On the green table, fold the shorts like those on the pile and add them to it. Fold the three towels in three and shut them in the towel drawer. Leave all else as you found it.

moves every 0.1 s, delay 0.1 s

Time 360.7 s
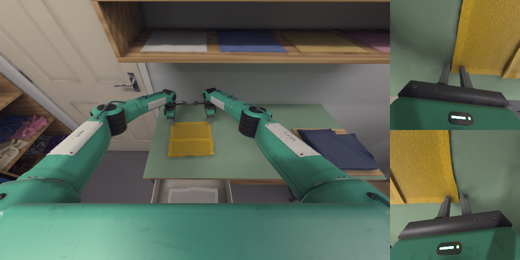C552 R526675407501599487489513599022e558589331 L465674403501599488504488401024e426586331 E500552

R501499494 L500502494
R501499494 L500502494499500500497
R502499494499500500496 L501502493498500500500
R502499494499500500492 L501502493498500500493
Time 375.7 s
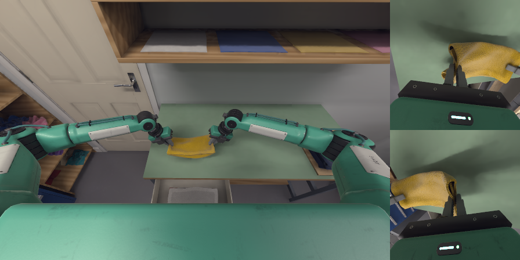C552 R525655348463593499593537503008e628593307 L471655347537593501593463504007e371584302 E500552

R502499454 L502499455
R502499455 L502498457
R502500459 L502499461500501499500
R502500461500501500500e509501489 L502500462
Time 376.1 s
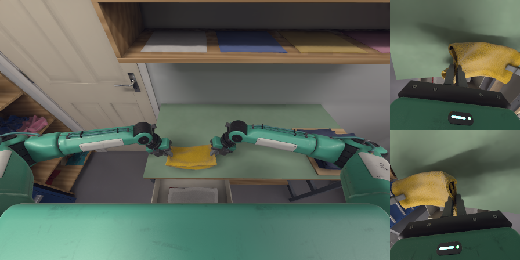C552 R526655330462593499593538503008e633594301 L471655329537593502593463502007e366585297 E500552

R502500462 L501500463499501500500e494501492
R501500462 L501500464e495501493
R501501464 L501500466e496503492
R501502466499501500500 L502502466500501500500
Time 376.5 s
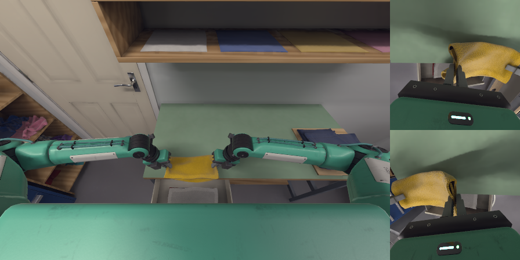C552 R526655314462593500593538502008e637595296 L472655314537593501593463501007e363586292 E500552

R501505467 L502506467
R501508468 L501508469
R501510469 L501510470
R501512470 L501512471500501500500
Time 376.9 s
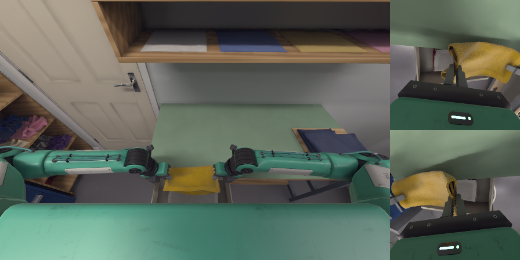C552 R527658301463593500593537501008e639598291 L473658301537593501593463501007e362590288 E500552

R501513472 L500513473
R500513474500501500500 L500513475
R500508484 L500508484
R500503494
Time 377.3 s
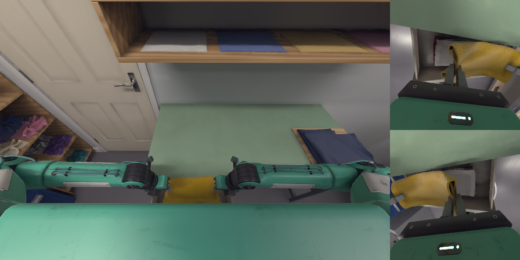C552 R527663290463593500593537500008e640603285 L473664290537593500593463500007e361595283 E500552

hold
hold
R500499499
hold
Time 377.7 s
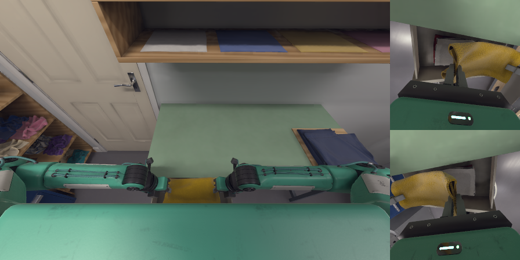C552 R527664290463593500593537500008e640604284 L473664290537593500593463500007e361595282 E500552

hold
hold
R500501499 L500501499
R500508496500500499500e497502502 L500508496500500502500e504502504
R500515493500500497500e494506502 L500515492500500503500
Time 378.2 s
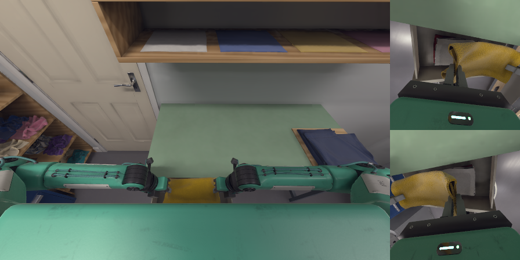C552 R527664290463593500593537500008e640604284 L473664290537593500593463500007e361595282 E500552

R500518492500500497500e491509501 L500518492500500504500
R500519492500500496500 L500519492500500504500
R500519493500500496500 L499518494500500504500
R499518495500500496500 L499518495500501504500
